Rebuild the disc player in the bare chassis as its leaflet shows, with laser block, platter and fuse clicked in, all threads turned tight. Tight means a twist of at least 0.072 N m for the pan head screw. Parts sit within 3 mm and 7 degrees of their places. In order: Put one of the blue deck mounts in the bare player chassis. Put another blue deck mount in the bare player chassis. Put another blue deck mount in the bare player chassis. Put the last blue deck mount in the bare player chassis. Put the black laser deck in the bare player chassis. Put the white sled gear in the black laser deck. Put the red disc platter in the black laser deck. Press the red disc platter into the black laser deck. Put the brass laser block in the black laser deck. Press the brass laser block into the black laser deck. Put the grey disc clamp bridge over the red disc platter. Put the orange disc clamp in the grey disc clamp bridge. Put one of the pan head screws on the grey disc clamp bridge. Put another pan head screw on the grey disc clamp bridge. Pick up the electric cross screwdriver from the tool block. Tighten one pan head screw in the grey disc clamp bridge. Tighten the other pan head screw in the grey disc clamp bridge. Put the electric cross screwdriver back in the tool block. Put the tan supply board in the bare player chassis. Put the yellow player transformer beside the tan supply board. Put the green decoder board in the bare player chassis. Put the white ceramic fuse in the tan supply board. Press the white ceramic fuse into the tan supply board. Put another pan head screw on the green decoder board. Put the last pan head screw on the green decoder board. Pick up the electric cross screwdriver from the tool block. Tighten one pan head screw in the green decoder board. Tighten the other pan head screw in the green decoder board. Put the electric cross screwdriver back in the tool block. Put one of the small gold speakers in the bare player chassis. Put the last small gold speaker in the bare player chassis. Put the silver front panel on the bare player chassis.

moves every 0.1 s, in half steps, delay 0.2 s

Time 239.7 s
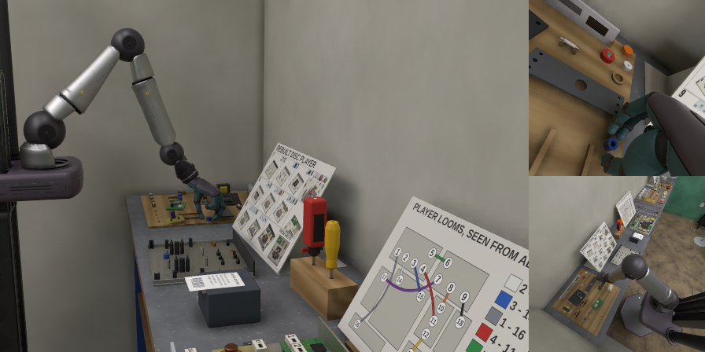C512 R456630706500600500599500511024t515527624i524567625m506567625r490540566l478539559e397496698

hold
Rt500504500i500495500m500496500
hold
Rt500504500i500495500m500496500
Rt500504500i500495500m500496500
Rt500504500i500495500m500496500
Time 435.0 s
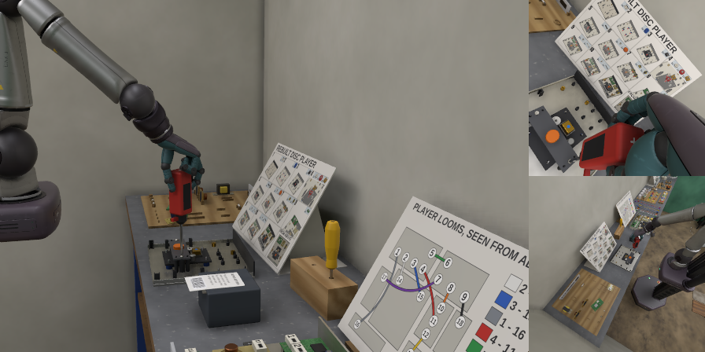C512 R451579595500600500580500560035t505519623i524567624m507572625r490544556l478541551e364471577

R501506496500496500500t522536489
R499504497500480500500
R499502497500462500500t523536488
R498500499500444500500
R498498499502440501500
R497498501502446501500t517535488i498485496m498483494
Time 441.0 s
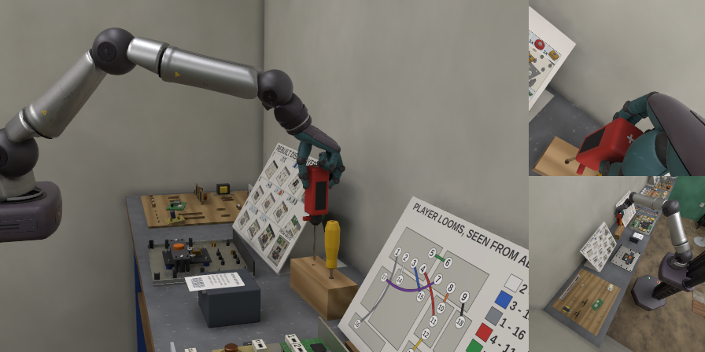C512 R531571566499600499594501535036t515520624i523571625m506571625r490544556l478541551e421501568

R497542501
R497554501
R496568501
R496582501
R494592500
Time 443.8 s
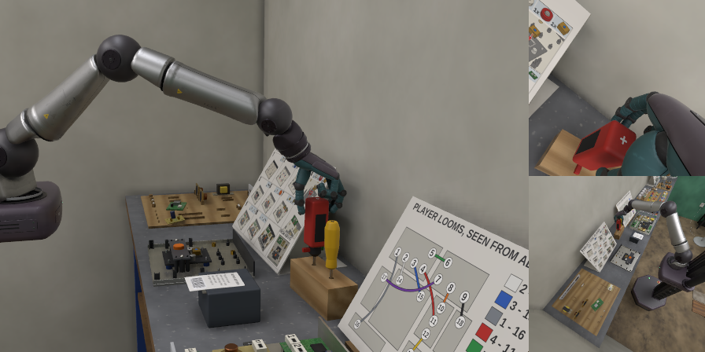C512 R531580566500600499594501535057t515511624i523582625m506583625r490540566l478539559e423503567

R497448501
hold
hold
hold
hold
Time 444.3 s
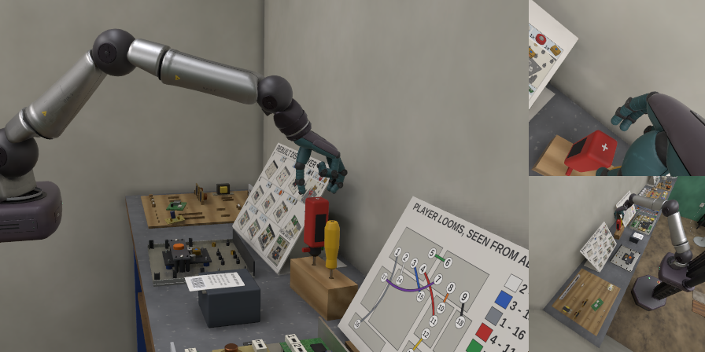C512 R531572566499600499594501535057t515511624i523582625m506583625r490540566l478539559e422501568

R491480508t500506500i500494500m500494500
R481466521t500512500i500488500m500488500
R457458551t500512500i500488500m500488500
R433464582504500499500t500507500i500497500m500497500
R413480609506500500500t500507499i500496499m500497499r500500499l501500499
R405496623508500500500t500502500i500496500m500496500r500500501l501500500
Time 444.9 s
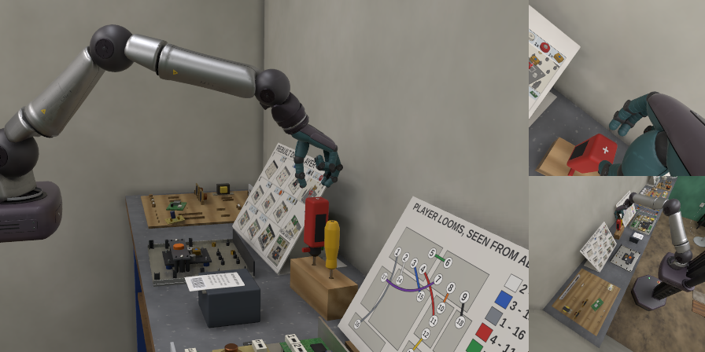C512 R526567573500600500594500535033t515523624i523571625m506571625r490540566l478539559e416495571

R401510628508498500500t500503500i500498500m500498500r500500501
R399518628508498500500t501515497i499493499m500493498r500500498l500500499
R400524626508498500500t500504499i500498499m500498499r500500499l499500500
R400528626508500500500t501511497i500493499m500493499r500500498l500500498
R400532626508500500500t499492502i501503501m500502502r500500501l500500501
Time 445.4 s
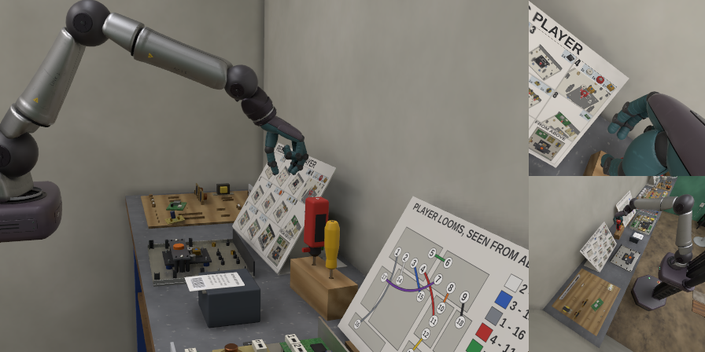C512 R507569598500600506594498535015t516534623i523564624m506565624r490540565l479539559e401483579

R400534626508500500500
R400536624510498501500m500504501
R402536625510498501500
R402540625510498501500
R402540625510500501500
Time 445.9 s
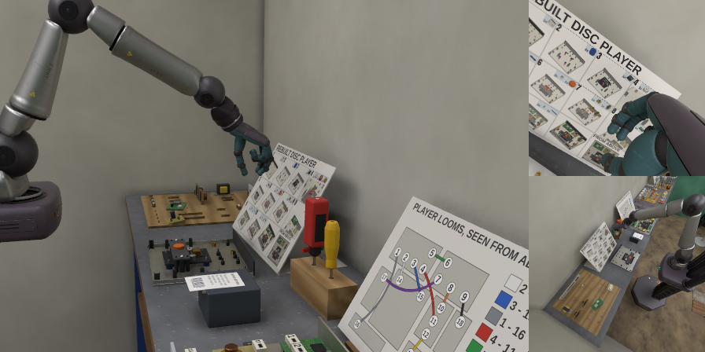C512 R489575622500599511593496535025t515527624i524567625m506567625r490540566l478539559e392478586

R400542624508500500500
R403542623511500499500
R403542623511498499500
R404544621511498499500
R402544620510498501500
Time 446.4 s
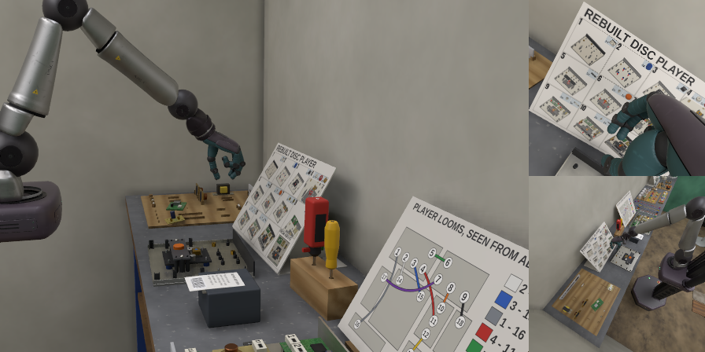C512 R470584648500598518593494535026t515526625i524567625m506567625r490540566l478539559e387477596

R401546622510500501500
R402548620511500499500
R402550618511500499500
R403552616511498499500
R403554616511498499500e472536590
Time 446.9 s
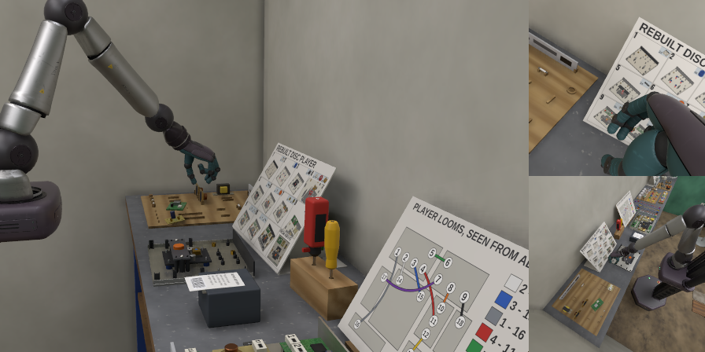C512 R451593673499597525593492535026t515526625i524567625m506567625r490540566l478539559e381480613

R404562612511498499500e478544590
R408572605511500499500e487552588
R423582587508500500500
R439586567508500500500
R462578541
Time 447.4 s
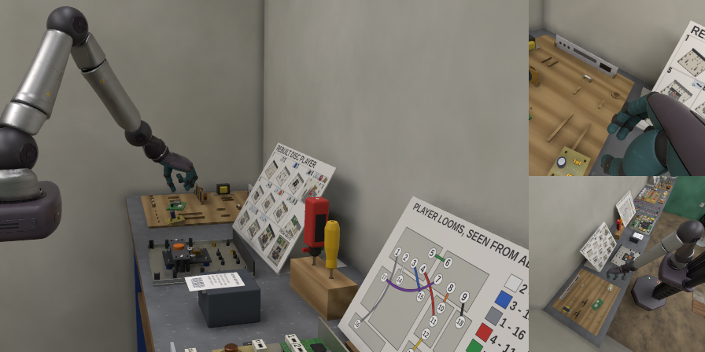C512 R431608699499595532593489536026t515526625i524567625m506567625r490540566l478539559e377489631

R479564519
R492538504
R496518499
hold
hold
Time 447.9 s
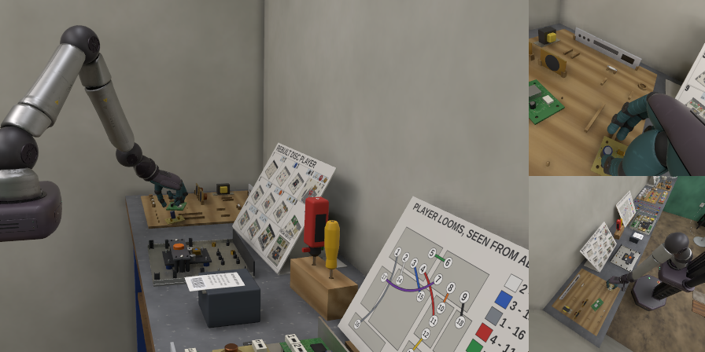C512 R426619704499594534593488535026t515526625i524567625m506567625r490540566l478539559e381498638

hold
R501512496504500495500
R503524497507500492500
R505536497
R506538500
R504526499
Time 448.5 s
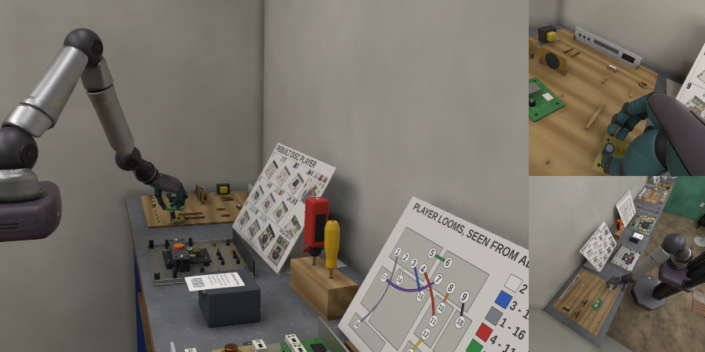C512 R426623704502593537592484535026t515526625i524567625m506567625r490540566l478539559e384500640

R501514498
hold
hold
hold
hold
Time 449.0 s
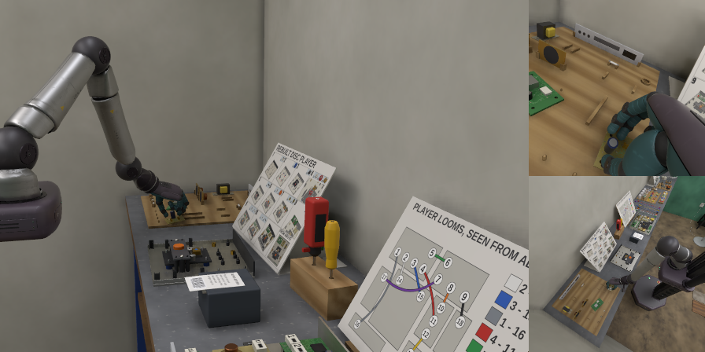C512 R427626705502593537592483535026t515526625i524567625m506567625r490540566l478539559e386503642

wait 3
Rt500506500i500495500m500495500
hold
Rt500506500i500495500m500495500
Rt500505500i500495500m500495500
Rt500505500i500495500m500495500
Rt500505500i500495500m500495500
Rt500501500i500499500m500494500
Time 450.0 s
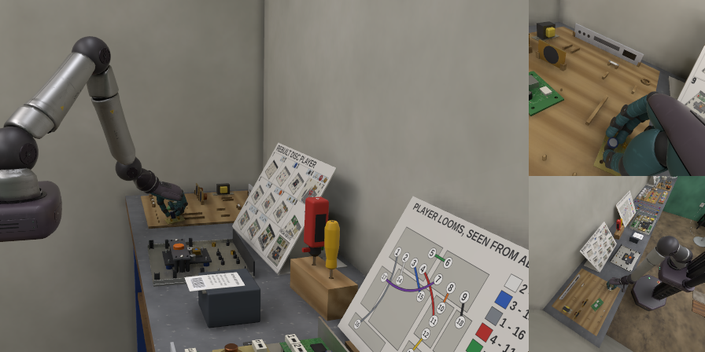C512 R427626705503593537592483535010t515534625i524560626m506559626r490540566l478539559e386503642

R499498496t501506498i499497499m500498499
Rt501512496i499495498m500497497r500500497l501501498
Rt501513496
Ri499493498m500495498r500500497l501500497
Rr500500497l500500498
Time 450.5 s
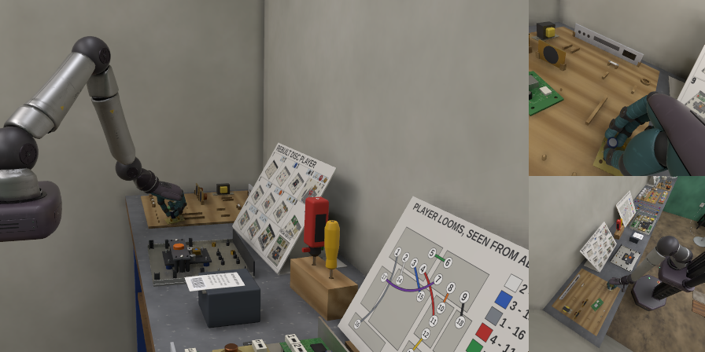C512 R427626704503593537592483535007t515536625i524559626m506558625r490540564l479540558e386503642

Rl500500498
Rr500500497l500500498
hold
Rr500501497l500501498
R498496499
R498480499r500501498l500501498
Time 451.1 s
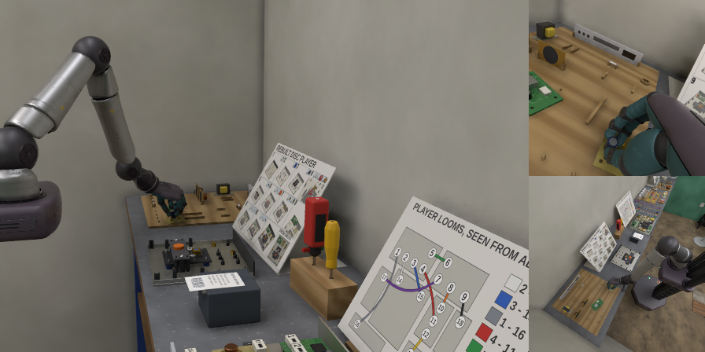C512 R427626704503593537592483535007t515536625i525558626m506558626r490541558l479540554e386503642

R499460497
R502432488
R506416473r499501499l500501499
R518424435
R529446400
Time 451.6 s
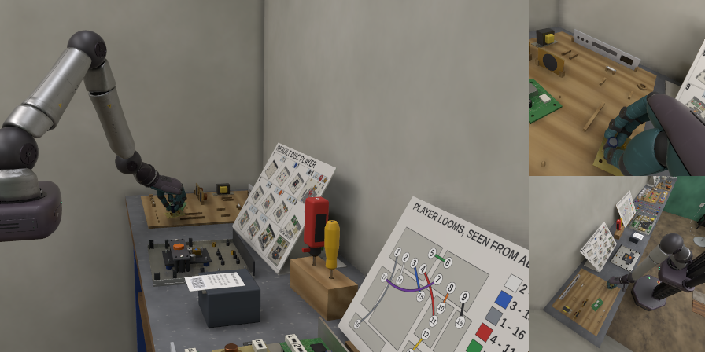C512 R427618703503593537592483535007t515536625i525558626m506558626r490541557l478541552e383497637

R535470381t502511497r500502499
R532486384
R523494407
R517498432
R509498459
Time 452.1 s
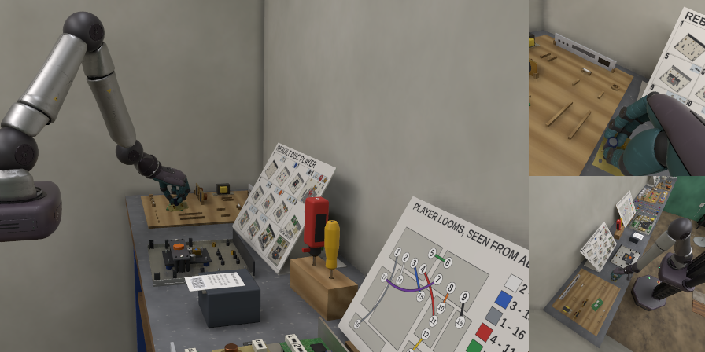C512 R434611683503593537592483535007t515536625i525558626m506558626r490543556l478542551e389488622

hold
hold
Rt501512496i498493497m499494497
hold
Rt502513495
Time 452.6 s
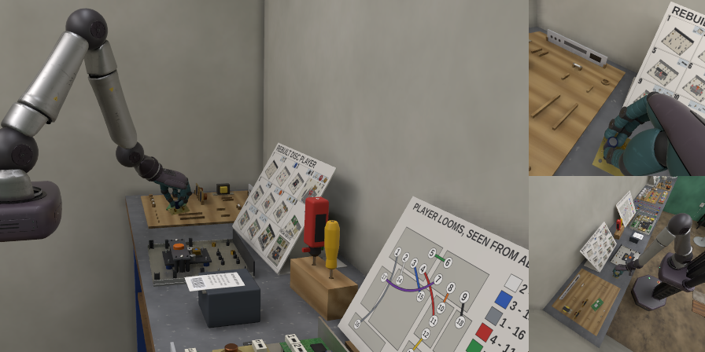C512 R435611678503593537592483535007t515536625i524558626m506557626r490543556l478542551e391487619

Ri498492498 B501503500
B503512500
Rt501513496i498491497 B505526499
B508541499
B510552499
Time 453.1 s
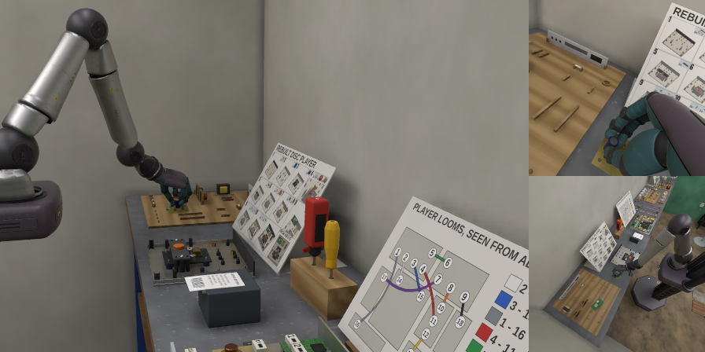C512 R435611684503593538592483535006t515536624i524558626m506557625r490543556l478542551e391487624

Rt501514495m500494497 B512559499
B513561499
Rt501515495 B513561499
Ri498491497 B512557498
B510550498
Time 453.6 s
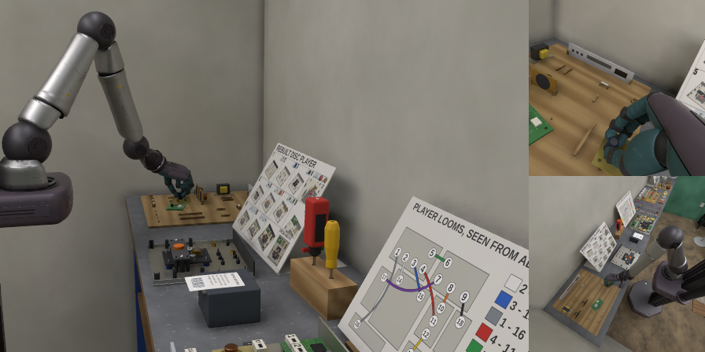C512 R432611713503593537592484535006t515537624i524558626m506557625r490543556l478542551e389487654

B508540499
B505527500
B503513500
hold
hold
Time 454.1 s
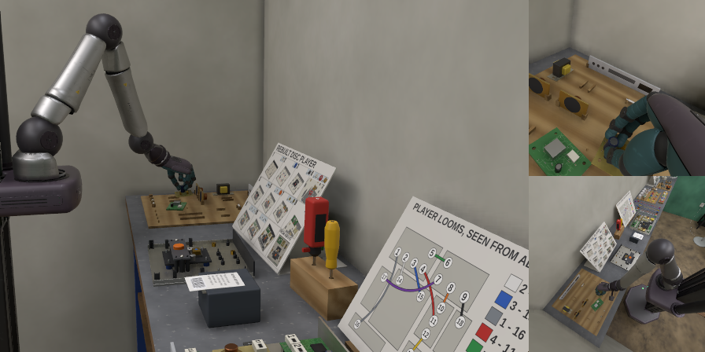C512 R431611732503593537592483534006t515537624i524558626m506557625r490543556l478542551e387487672

hold
hold
hold
hold
Rt500514495
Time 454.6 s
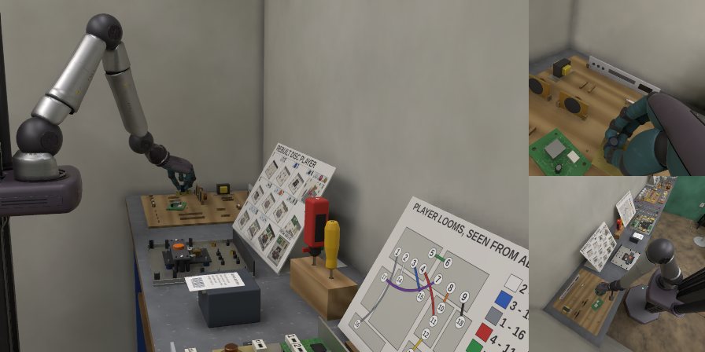C512 R431611731503593537592483534006t515537624i524558626m506557625r490543556l478542551e387487672

hold
hold
R501496490500508500500
R503496478499520502500
R512496454499538504500
